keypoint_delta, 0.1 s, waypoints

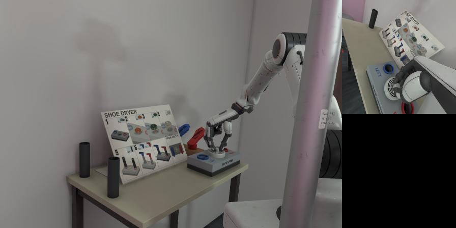R 241 381 1226, 1 100 0, -99 1 13, 11, tips 21 48 176, 33 79 178, 9 82 178, -15 61 79, -31 59 72. Camera 481, 1 19 98, 100 -6 0

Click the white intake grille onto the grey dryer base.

R499499499489500501511500498t500499500i500499500m500499500r500500500l501499501
